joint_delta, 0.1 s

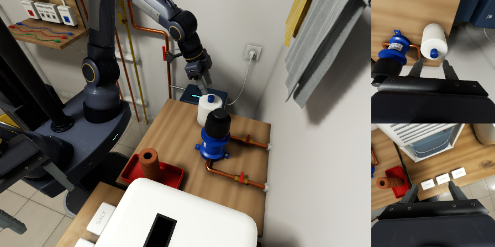R joints -6 -14 8 114 -28 65 28, 365 -253 259, 39 -7 -92, -17 -99 0, 79. L joints -5 6 -6 107 -33 46 20, 474 299 181, 40 10 -91, -12 99 5, 51. Torso joints 474. Camera 641 -250 615, -27 60 -75, 90 43 2

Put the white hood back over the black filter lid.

L500493491518491478575500
